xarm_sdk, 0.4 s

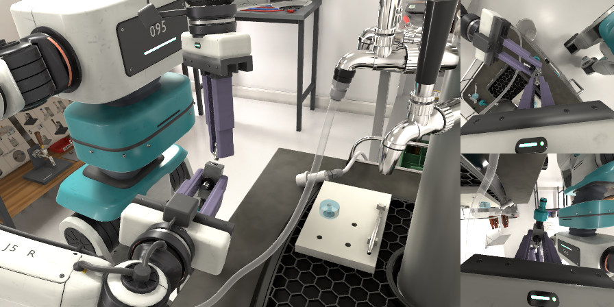R 363 -193 1054, -26 95 -18, -95 -22 22, 26. L 369 -161 1100, 9 -18 -98, -84 52 -17, 13. Base. Camera 652 -597 1417, -44 72 -54, 87 48 -7
right.set_servo_cartesian([363.5, -193.2, 1053.6, 129.1, 73.5, -126.6])
right.set_gripper_position(171)
left.set_servo_cartesian([369.4, -160.9, 1099.8, -170.1, -5.8, -122.8])
left.set_gripper_position(88)
base.move(0.0, 0.0, 0.0)

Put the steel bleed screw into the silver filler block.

right.set_servo_cartesian([363.5, -193.3, 1053.8, 128.9, 73.5, -126.7])
right.set_gripper_position(0)
left.set_servo_cartesian([368.7, -165.2, 1092.2, -169.6, -5.7, -122.9])
left.set_gripper_position(3)
